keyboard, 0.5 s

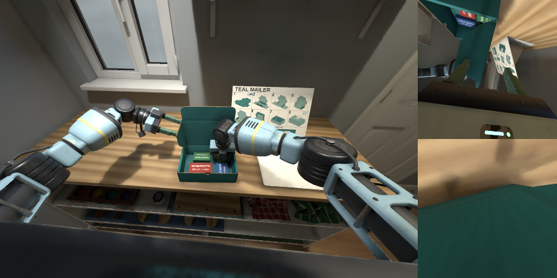R 62 548 445, 1 99 14, 100 -1 -5, 62. L -141 380 483, 91 41 1, -1 -1 100, 75. Base. Head 5 43. Camera 564, 0 68 73, 100 0 0

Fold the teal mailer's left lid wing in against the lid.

L> d22 s2 e2
